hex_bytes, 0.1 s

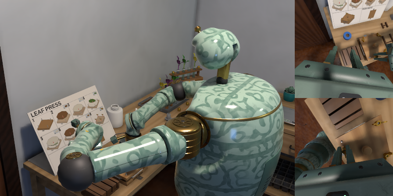R -44 854 1166, -10 99 -7, -64 -1 77, 14. L -221 736 1053, -25 80 54, 90 0 43, 42. Base. Camera 1759, 2 42 91, 100 -4 0

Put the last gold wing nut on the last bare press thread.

8217F6825800800800FFF8008008008008008009E7800800800
